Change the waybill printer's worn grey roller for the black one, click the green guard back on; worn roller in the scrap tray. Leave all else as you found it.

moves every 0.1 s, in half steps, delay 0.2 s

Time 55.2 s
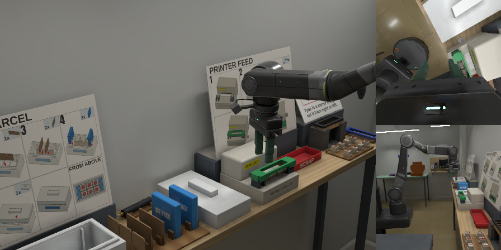C521 R547648585500600499464501593051e608566518

R541532603503460499500
R534530581503472499500
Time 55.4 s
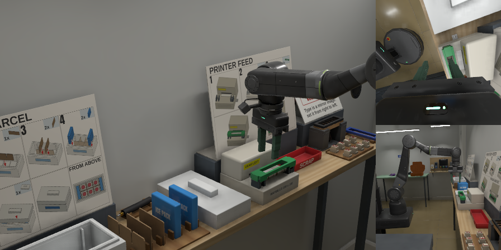C521 R551651594500600499451501587051e606568524

R524522553503482499500
R513512527
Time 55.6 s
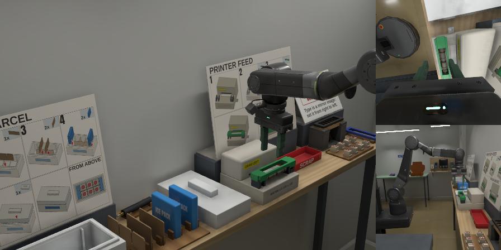C521 R555654606500600499438501579051e604571531

R504504509
R500500500500500500500
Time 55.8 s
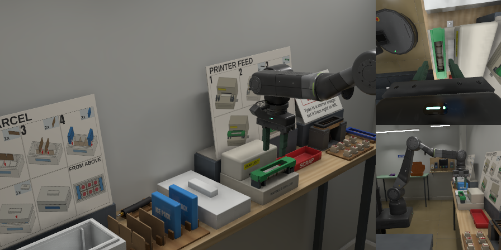C521 R558657613500600500432500574051e603572535

hold
hold
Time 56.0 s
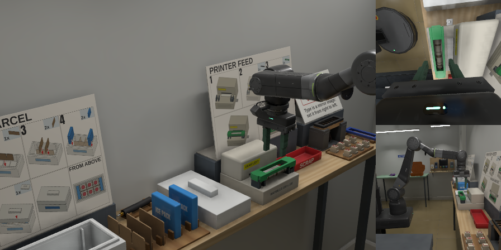C521 R559658613500600500432500573051e603573536

R502514501502500501500
R503538504
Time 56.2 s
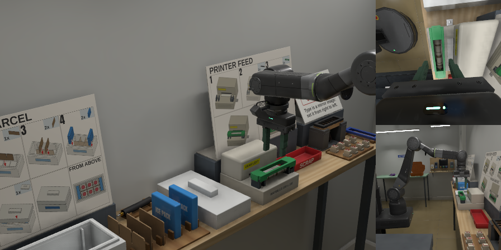C521 R559658613500600500432500573051e603573537

R505554503
R504556502
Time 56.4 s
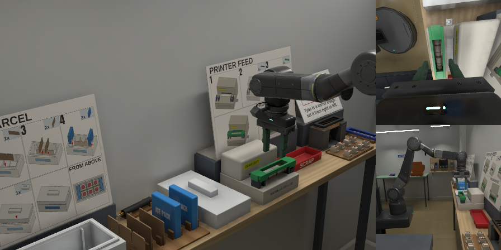C521 R559660614500600500432500573051e603573537

R503548499
R501534498
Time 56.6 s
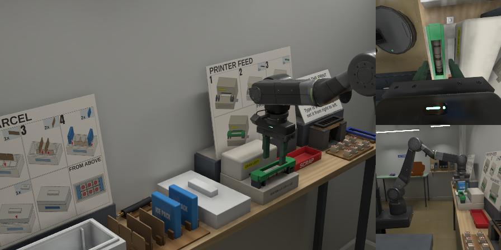C521 R559666614500600500432500573051e602574538

R501516498
R502504496
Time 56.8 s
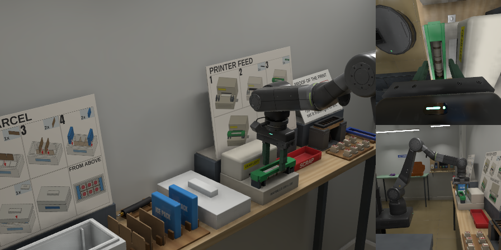C521 R559671614500600500432500573051e601575540

hold
hold
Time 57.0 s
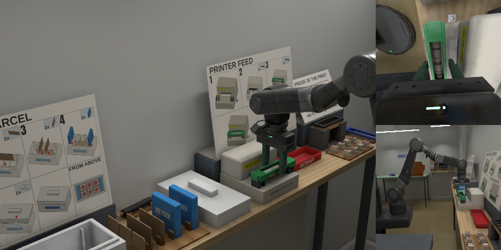C521 R559673614500600500432500573051e600575540

hold
hold
hold
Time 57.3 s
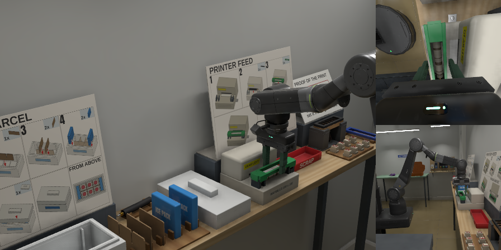C521 R559673614500600500432500573051e600575540

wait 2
R501498498500498500460
R501498498500498500460
R501498498500500500460
hold
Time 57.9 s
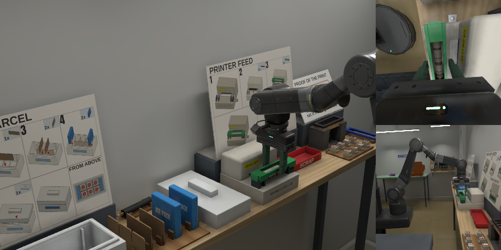C521 R559672614500600500431500573051e600575540

hold
R502498496500500500460
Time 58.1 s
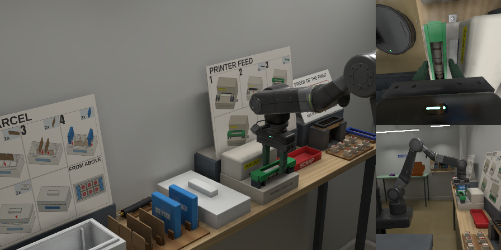C521 R559672614500600500432500573046e600575540

R502496496
R502486496
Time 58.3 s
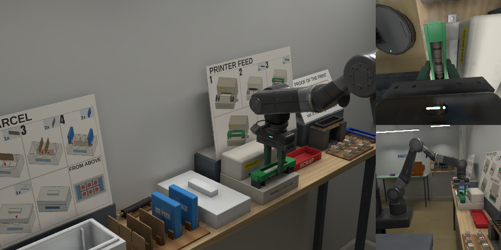C521 R559672614500600500432500573039e600575540

R500470496
R499448497
R495436504
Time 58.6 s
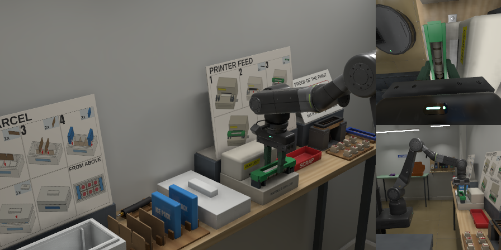C521 R559672614500600500432500573039e600575540

R481440519
R464456540
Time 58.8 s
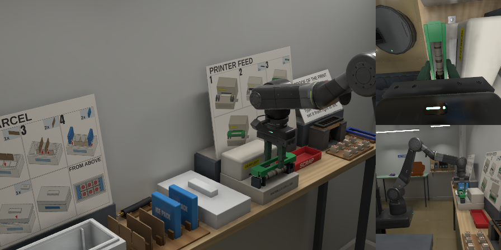C521 R559667614500600500432500573039e601574539

R445478557
R440494563
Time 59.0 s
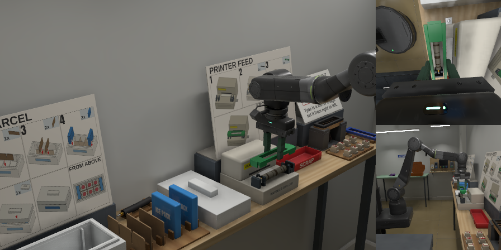C521 R557660616500600500432500573039e601574539

R450508553
R465514536
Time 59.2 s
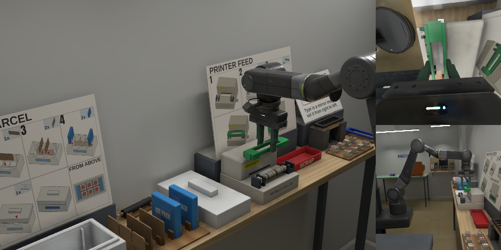C521 R552657622500600500432500573039e597578544

R482516518
R493514505
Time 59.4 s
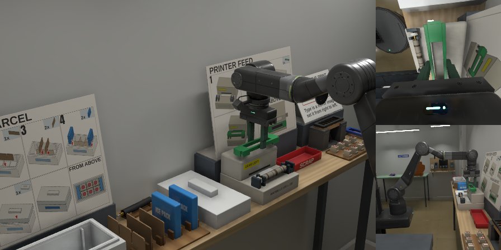C521 R546658628500600499432501573039e592584549

R498508499
hold
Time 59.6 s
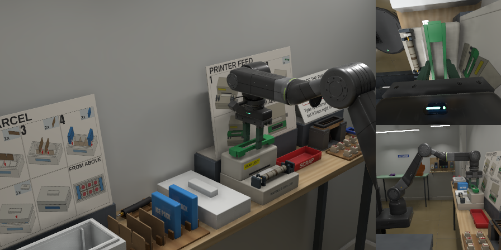C521 R544660631500600500432500573039e590586552

hold
R501500498500500500513
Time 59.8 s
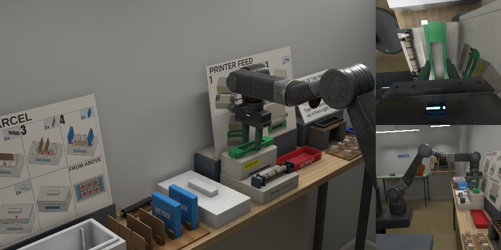C521 R543661631500600500432500573039e590586552

hold
hold
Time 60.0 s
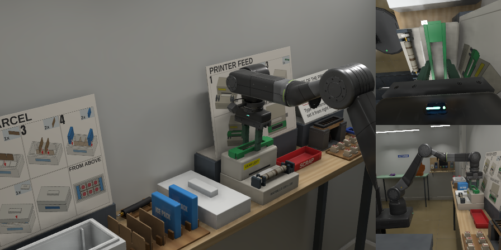C521 R543661631500600500432500573039e590586552

hold
R501492498
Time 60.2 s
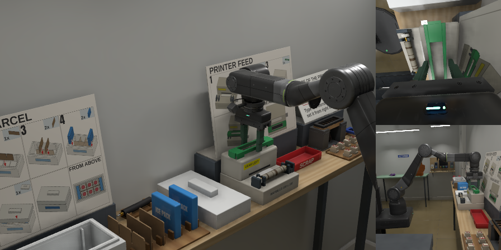C521 R543661631500600500432500573052e589586552

R501474498
R506458492
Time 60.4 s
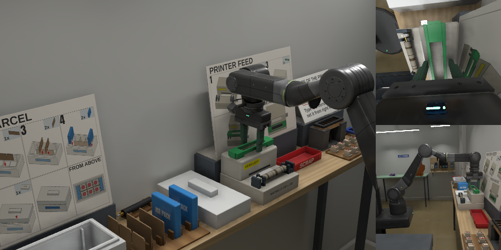C521 R543661631500600500432500573052e589586552

R525456474
R542468454
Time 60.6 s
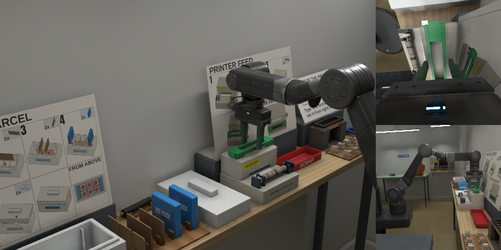C521 R543658631500600500432500573052e590586552

R556490439
R558514436
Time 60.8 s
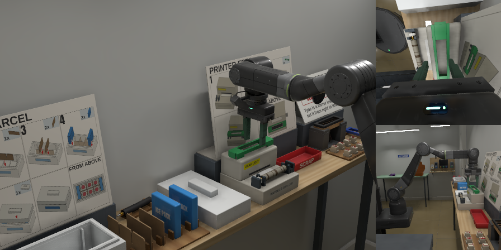C521 R546654628500600500432500573052e592584549

R551542445
R536562462
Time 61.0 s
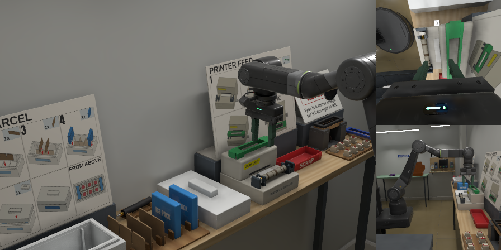C521 R553654621500600500432500573052e597578544

R520578479
R510580489
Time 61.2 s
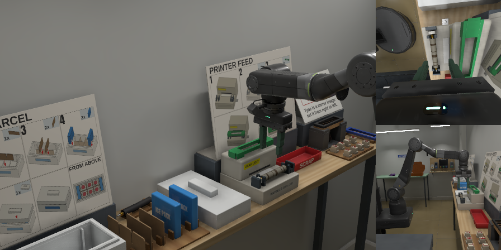C521 R557659616500600500432500573052e601575539

R505566496
R501546498
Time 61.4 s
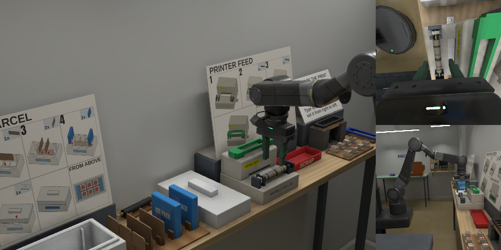C521 R559668614500600500432500573052e601574539

R501524498
hold
